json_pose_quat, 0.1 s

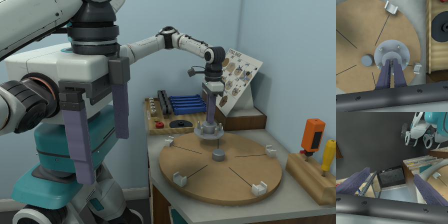R 300 -330 1123, 0 0 -100, 0 100 0, 128. L 447 282 924, 0 0 -100, -35 94 0, 9. Base. Camera 481 -667 1350, -20 90 -39, 98 22 0
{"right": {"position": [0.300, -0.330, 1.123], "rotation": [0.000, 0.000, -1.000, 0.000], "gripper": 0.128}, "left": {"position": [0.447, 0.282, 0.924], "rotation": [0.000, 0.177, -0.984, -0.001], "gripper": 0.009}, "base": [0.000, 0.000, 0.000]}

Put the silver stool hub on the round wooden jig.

{"right": {"position": [0.300, -0.330, 1.122]}, "left": {"position": [0.470, 0.229, 0.921], "rotation": [-0.001, 0.177, -0.984, 0.002], "gripper": 0.000}}
